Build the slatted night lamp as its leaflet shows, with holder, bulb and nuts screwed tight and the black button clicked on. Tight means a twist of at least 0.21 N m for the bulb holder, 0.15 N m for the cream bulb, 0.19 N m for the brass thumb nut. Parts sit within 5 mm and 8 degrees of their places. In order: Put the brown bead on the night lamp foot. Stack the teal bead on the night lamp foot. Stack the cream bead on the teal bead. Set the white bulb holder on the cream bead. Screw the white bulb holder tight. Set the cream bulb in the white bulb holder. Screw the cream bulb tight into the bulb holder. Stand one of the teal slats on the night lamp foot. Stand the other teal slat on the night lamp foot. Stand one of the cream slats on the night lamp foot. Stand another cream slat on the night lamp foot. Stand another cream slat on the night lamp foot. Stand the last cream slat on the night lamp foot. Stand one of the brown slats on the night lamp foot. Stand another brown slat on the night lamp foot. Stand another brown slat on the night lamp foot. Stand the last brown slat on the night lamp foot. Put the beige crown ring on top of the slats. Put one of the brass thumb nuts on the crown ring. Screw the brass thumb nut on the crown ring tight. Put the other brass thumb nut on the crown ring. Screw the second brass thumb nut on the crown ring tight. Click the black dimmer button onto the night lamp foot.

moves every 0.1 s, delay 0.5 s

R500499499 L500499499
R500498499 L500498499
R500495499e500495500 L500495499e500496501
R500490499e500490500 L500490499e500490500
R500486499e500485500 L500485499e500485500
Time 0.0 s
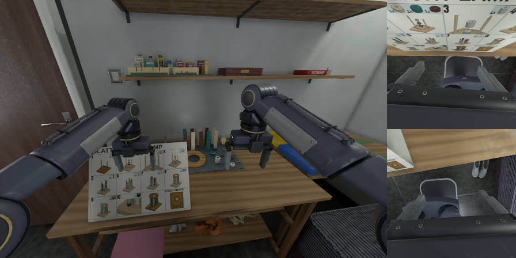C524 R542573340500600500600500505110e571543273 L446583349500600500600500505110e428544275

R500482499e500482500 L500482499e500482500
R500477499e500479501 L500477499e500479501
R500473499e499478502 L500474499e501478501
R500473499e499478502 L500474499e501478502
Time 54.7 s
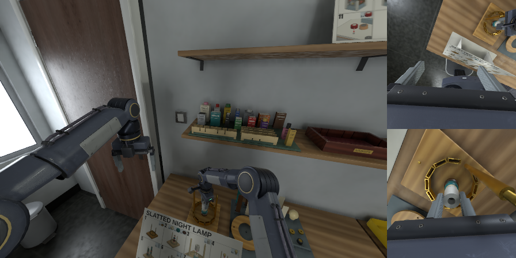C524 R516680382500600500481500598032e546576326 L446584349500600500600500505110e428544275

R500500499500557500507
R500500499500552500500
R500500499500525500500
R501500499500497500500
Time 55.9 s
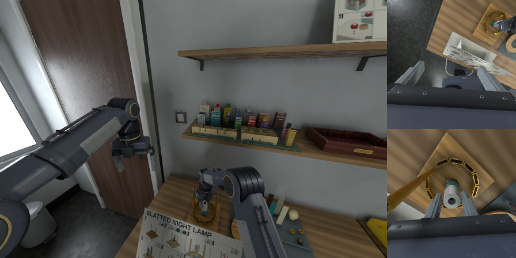C524 R515681382500600501586500552039e536573323 L446583349500600500600500505110e428544275

R500499499500444500500
R501499500500445500488
R500500499500444500500
R500500499501451500500
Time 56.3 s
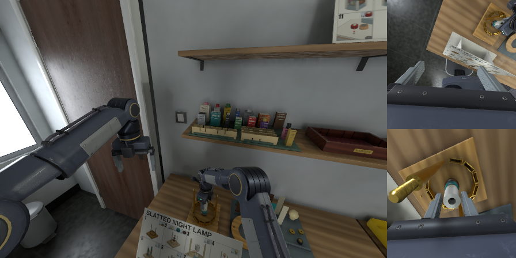C524 R516680382500600500539500592039e541574324 L446583349500600500600500505110e428544275

R500500499500491500500
R500499499500532500500
R500499499500552500500
R500499499500556500500
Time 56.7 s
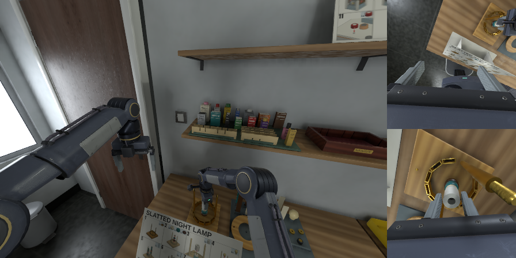C524 R516680382500600500459500591039e548576326 L446583349500600500600500505110e428544275

R500499499500556500493
R500499499500556500504
R500499499500557500500
R500499499500556500514
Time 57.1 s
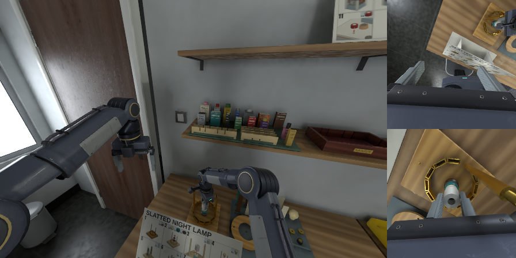C524 R515680382500600500481500598032e546576326 L446583349500600500600500505110e428544275

R500499499500556500507
R501499499500548500500
R501499499500511500500
R501500499500470500500
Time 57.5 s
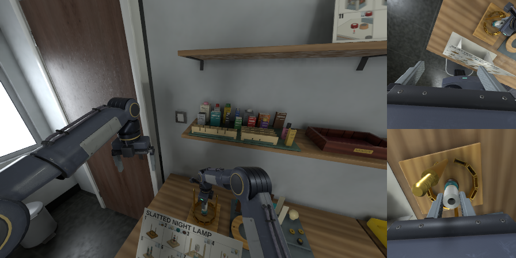C524 R515680382500600500567500574039e539574324 L446583349500600500600500505110e428544275

R501500499500448500500
R500499499500443500500
R500499499500443500500e514503504
R500499499500444500500
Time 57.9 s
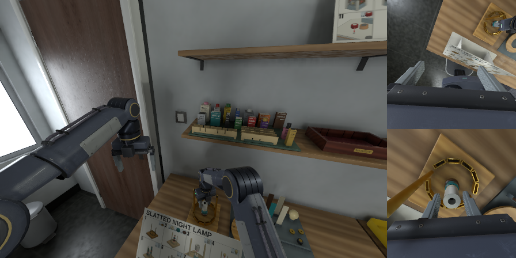C524 R516680382500600500593500537042e534573323 L446583349500600500600500505110e428544275

R500499499500444500500
R501499500500444500488
R501499499500445500500
R500499499501448500500
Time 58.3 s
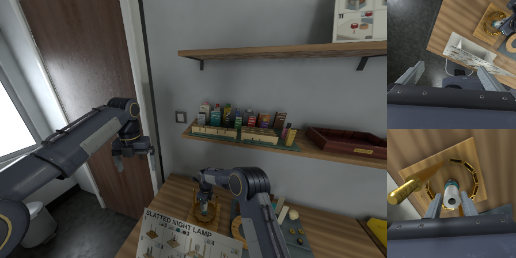C524 R515681382500600500539500592039e541574324 L446583349500600500600500505110e428544275

R500499499501467500500
R501500499500487500500
hold
hold
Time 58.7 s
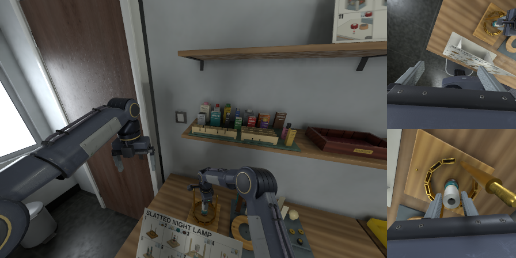C524 R516681382500600500459500591039e548577326 L446584349500600500600500505110e428544275

R500500499500501500493
hold
hold
R500500499500523500500
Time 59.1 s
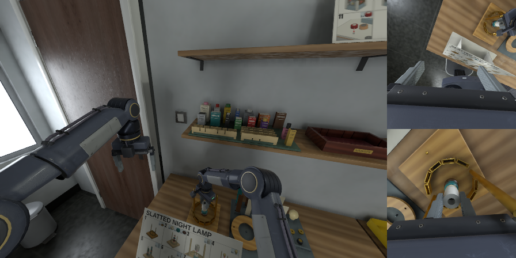C524 R515681382500600500434500575033e550578327 L446583349500600500600500505110e428544275

R500500499500545500500
R500500499500555500500
R501500499500557500500
R501500499500556500500
R501500499500556500500
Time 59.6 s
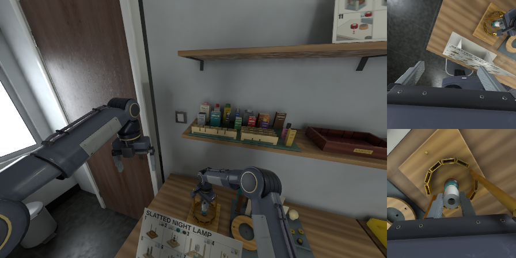C524 R515681382500600500444500583032e549577327 L446584349500600500600500505110e428544275

R500500499500556500500
R500500498500555500514
R500500498500555500507
R500500498500548500500
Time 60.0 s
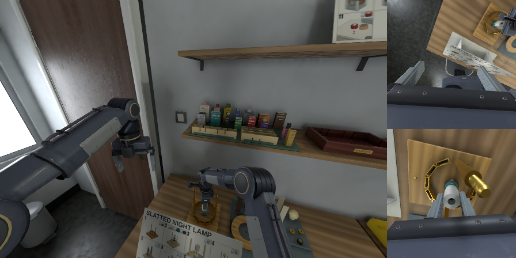C524 R516681382500600500532500595032e543575325 L446584349500600500600500505110e428544275

R500499498500510500500
R500498499500469500500e507501502
R501499500500448500500
R501499500500443500500
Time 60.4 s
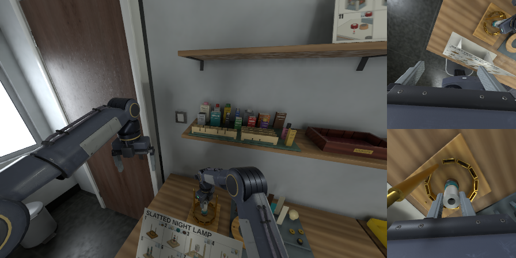C524 R516681382500600500587500550032e536574323 L446584349500600500600500505110e428544275

R501499499500443500500
R500499499500444500500
R500499499500444500500
R500499500500444501487
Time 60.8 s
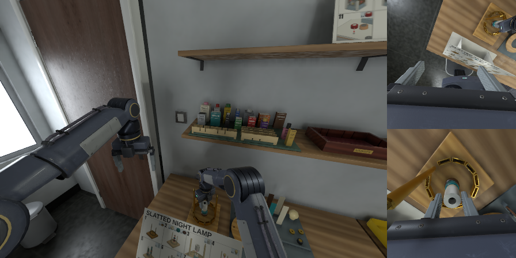C524 R515681382500600500573500568039e537574323 L446583349500600500600500505110e428544275

R501499499500444501500
R501499499500451500500
R500499499501489500500
R499500499501531500500
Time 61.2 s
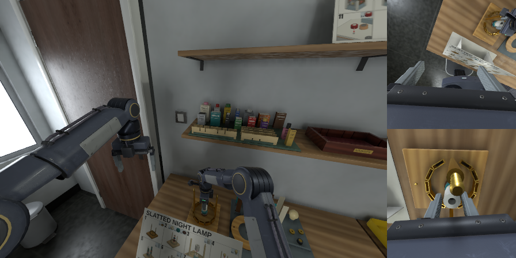C524 R515681382501600500500500600039e544576325 L446584349500600500600500505110e428544275

R499500499500553500500
R499500499500557500500
R499500499500557500493
R499500499500557500504e479496495
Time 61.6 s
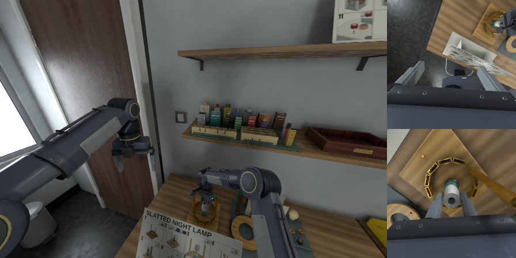C524 R516680382500600500446500584033e549577326 L446584349500600500600500505110e428544275

R499500499500556500500
R500500499500556500514
R500500499501557500507
R500500499500548500500
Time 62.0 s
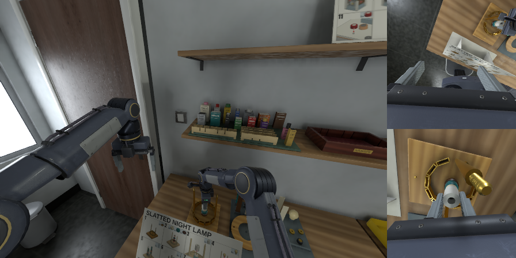C524 R516680382500600500522500598032e543575325 L446584349500600500600500505110e428544275

R500499499500511500500
R501499499500469500500
R501499499500448500500
R501499499500444500500
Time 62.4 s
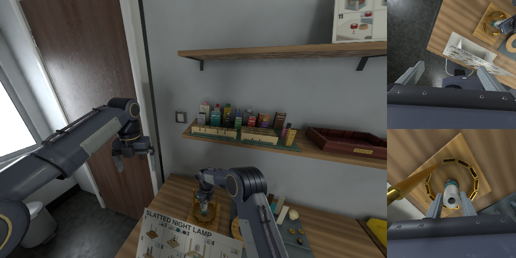C524 R516681382500600500586500551046e535573323 L446583349500600500600500505110e428544275

R500499500500443500500
R500499499500444500500
R500499499500444500500
R501499499500443500487
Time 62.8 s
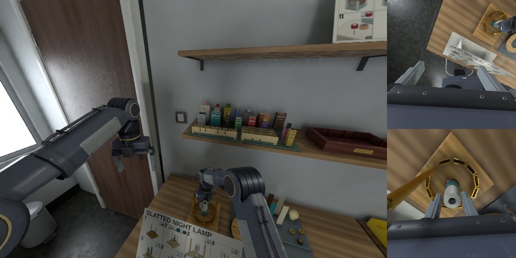C524 R515681382500600500574500568039e537574323 L446583349500600500600500505110e428544275

R501499499501444500500
R500500499501448500500
R500500499500466500500
hold
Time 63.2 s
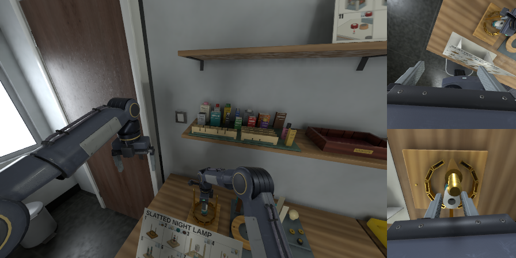C524 R515680382500600500500500600039e545576325 L446583349500600500600500505110e428544275

hold
hold
R501499500500500500493
hold
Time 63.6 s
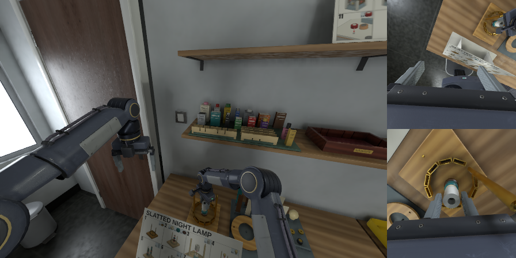C524 R515681382500600500436500577033e550578327 L446583349500600500600500505110e428544275

hold
R500499500500523500500
R500499499500546500500
R501499499500556500500e482494496
R501499499500557500500
R501499499500557500500
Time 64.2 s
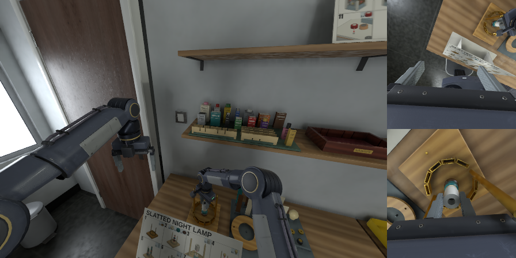C524 R515681382500600500434500575032e551578327 L446583349500600500600500505110e428544275

R501499499500557500500
R501499499500556500500
R501499498500556500514
R501499498500556500507
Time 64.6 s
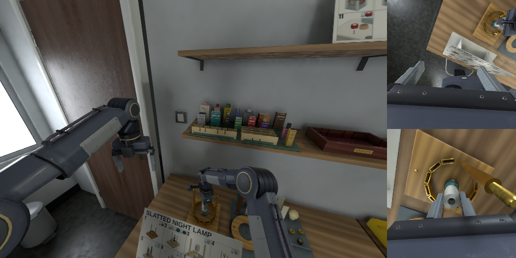C524 R515681382500600500501500600032e544575325 L446584349500600500600500505110e428544275

R500499498500551500500
R500499498500527500500
R500500499500498500500
R501500499500484500500
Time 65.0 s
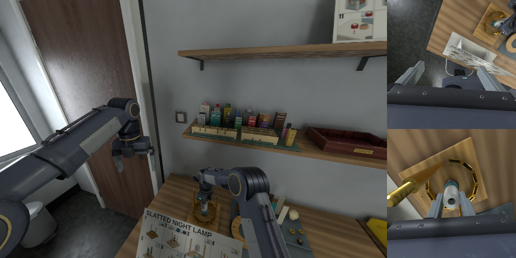C524 R516681382500600500575500566032e537574323 L446583349500600500600500505110e428544275

R501499499500480500500
R500499499500481500500
R500499499500478500500
R500499499500466500500
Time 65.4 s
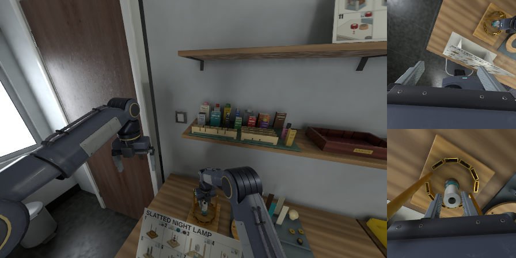C524 R516681382500600500595500532039e534573323 L446583349500600500600500505110e428544275

R501499499500453500500
R501499500500446500500e514504505
R500499500500443500500
R499500499500445500500
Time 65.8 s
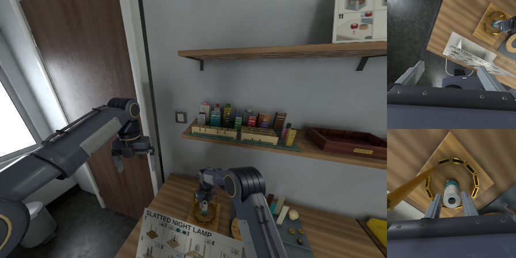C524 R515681382500600500581500558039e537574323 L446583349500600500600500505110e428544275

R501500499500444500487
R501499499500445500500
R500499499500451501500
R500499499500490501500
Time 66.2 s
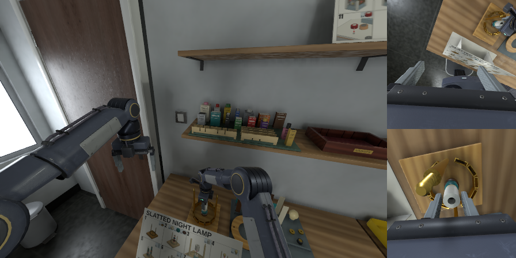C524 R515681382500600500520500598039e543575325 L446584349500600500600500505110e428544275

R500500499500531500500
R500500499501552500500
R500500499501557500500
R500500499500558500493
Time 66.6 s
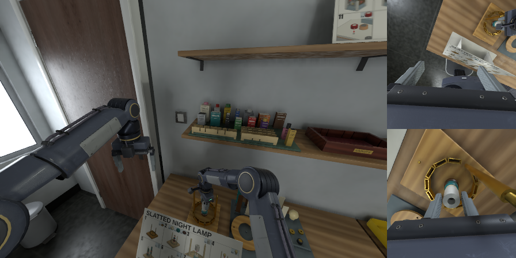C524 R515681382500600500445500583037e549578327 L446584349500600500600500505110e428544275

R500500499500556500500
R500499499500556500500
R500499499500556500514
R500499499500557500507e478499495
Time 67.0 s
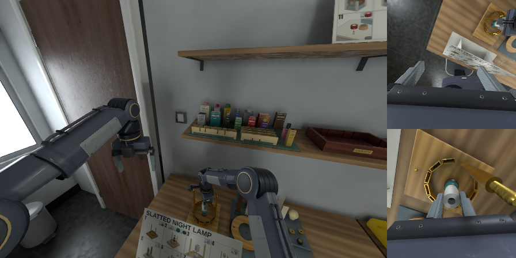C524 R516681382500600500502500600033e545576325 L446584349500600500600500505110e428544275

R500499499500552500500
R500499499500525500500
R500499499500497500500
R502500499500484500500
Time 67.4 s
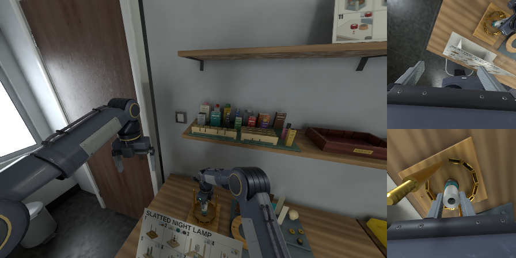C524 R516681382500600500581500559032e538574324 L446584349500600500600500505110e428544275

R501500499500482500500
R500499499500481500500
R500499499500478500500
R501499499500466500500
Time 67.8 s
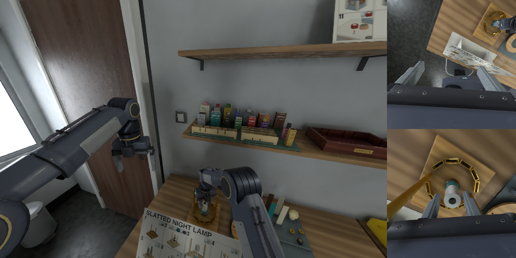C524 R515681382500600500595500532039e533573322 L446583349500600500600500505110e428544275

R501499499500453500500
R501499499500445500500
R500499499500444500500
R500499499501444500500
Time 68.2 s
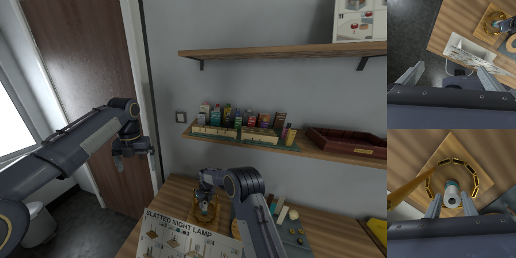C524 R515681382500600500581500558039e536574323 L446583349500600500600500505110e428544275

R500499499500445500487
R500500499500444500500
R500500499500448500500
R501500499500467500500
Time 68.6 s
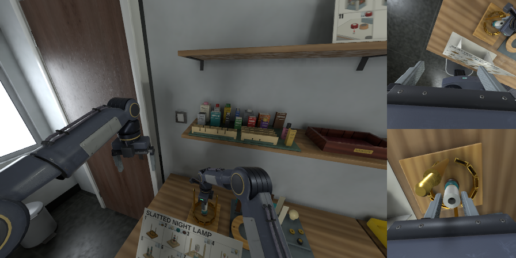C524 R516681382500600500520500598039e543575325 L446583349500600500600500505110e428544275

R500500499500487500500
R500500499500498500493
R500500499500500500504
hold
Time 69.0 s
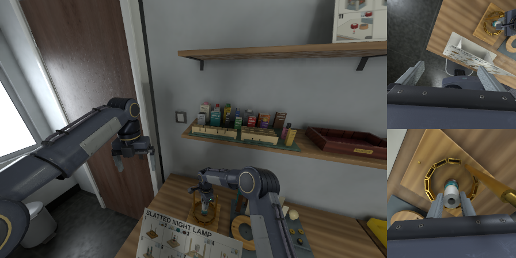C524 R515681382500600500444500583033e550577327 L446583349500600500600500505110e428544275

hold
R500500499500523500500
R500500499500546500500
R500500499500556500500
R501500499500553500500
R501500499500540500500
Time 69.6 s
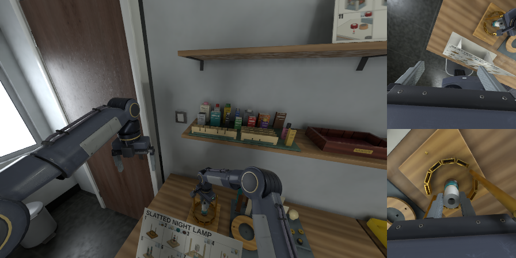C524 R515681382500600500435500576032e551578327 L446583349500600500600500505110e428544275

R501500499500527500500
R501500499500520500500
R501500499500518500500
R501500499500518500500e490498498
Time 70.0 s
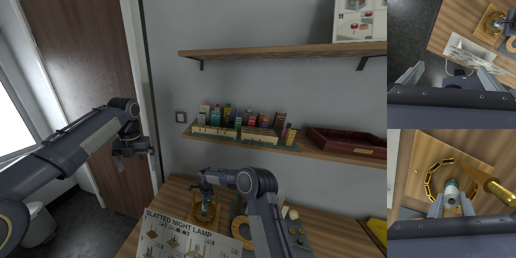C524 R515681382500600500501500600032e545576326 L446583349500600500600500505110e428544275

R500500499500521500500
R500500499500534500500
R500500498500548500514
R500500498500554500507
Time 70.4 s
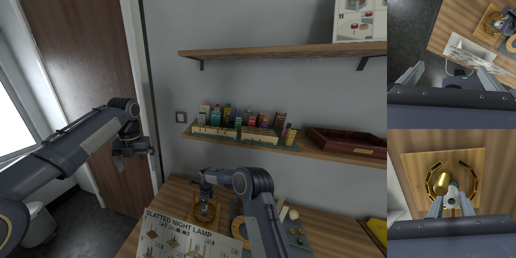C524 R516681382500600500535500594032e542575325 L446583349500600500600500505110e428544275

R500500498500550500500
R500500498500525500500
R500499500500499500500
R501499500500484500500
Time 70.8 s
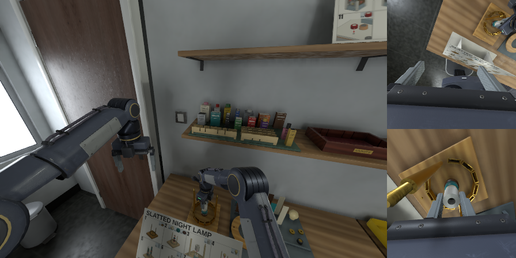C524 R515681382500600500575500566032e537574323 L446584349500600500600500505110e428544275

R501499499500481500500
R501499499501480500500
R500499499500479500500
R500499499500467500500
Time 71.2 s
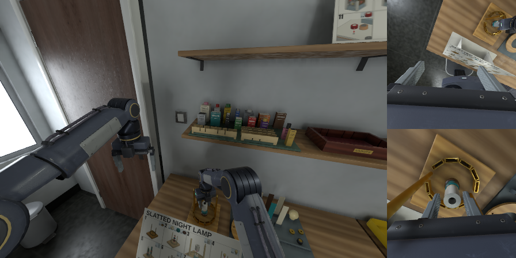C524 R515681382500600500595500532039e533574323 L446584349500600500600500505110e428544275

R500499499500452500500
R501499499500446500500
R500499499500444500500
R500499500501444500500
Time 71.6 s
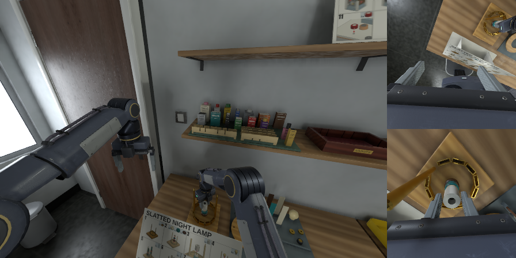C524 R516681382500600500578500563039e536574323 L446584349500600500600500505110e428544275

R500499499501443500487
R501499499500445500500
R501500499500452500500
R500500499500489500500
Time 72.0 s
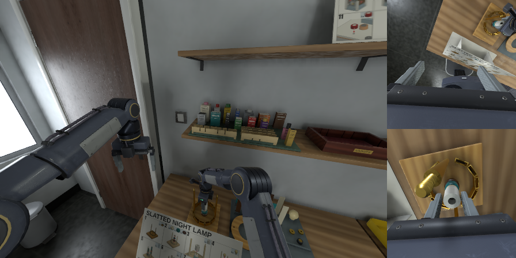C524 R515681382500600500521500598039e543575325 L446584349500600500600500505110e428544275

R500500499500530500500
R500500499500552500500
R500500499500555500493
R500500499500556500504
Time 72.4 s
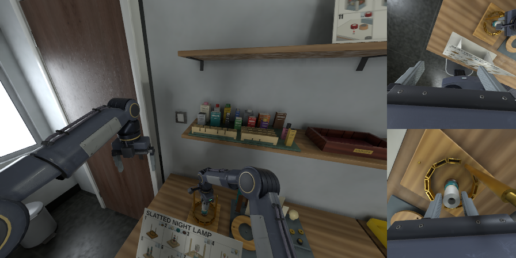C524 R516681382500600500446500584033e550577327 L446584349500600500600500505110e428544275

R500500499500556500500
R500500499500557500500
R500500499500557500514e478498495
R500500499500557500507
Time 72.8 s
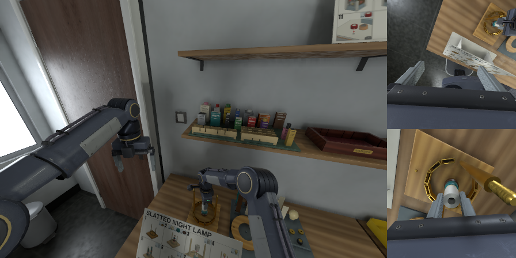C524 R516681382500600500502500600032e545576326 L446584349500600500600500505110e428544275

R500499499500548500500
R500499499500511500500
R501499499500469500500
R501499499500448500500
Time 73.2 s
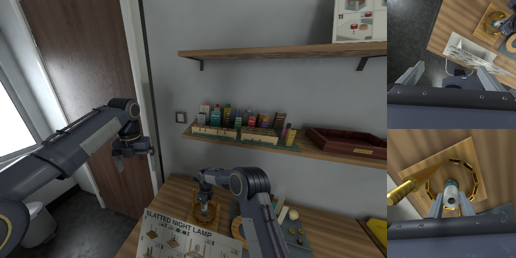C524 R515681382500600500575500566046e537574324 L446584349500600500600500505110e428544275

R501499499500444500500
R500499499500444500500
R500499500501445500500
R500499500501443500500
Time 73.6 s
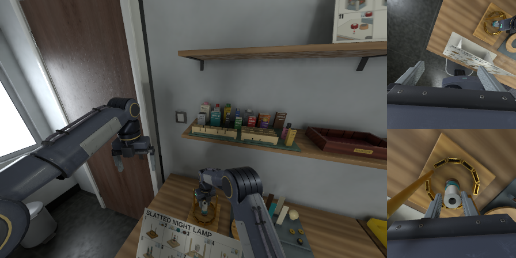C524 R516681382500600500580500560039e536574323 L446583349500600500600500505110e428544275

R501499499500444500488
R501500499500444500500
R501500499500447500500
R500500499500467500500
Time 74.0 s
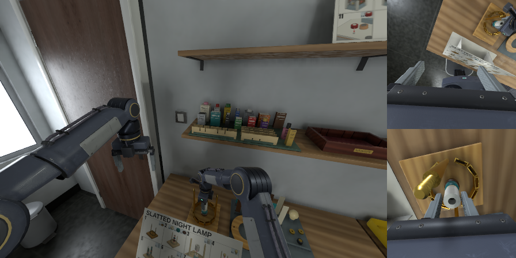C524 R515681382500600500520500598039e543575325 L446583349500600500600500505110e428544275

hold
hold
R500499499500500500493
R500499499500500500504
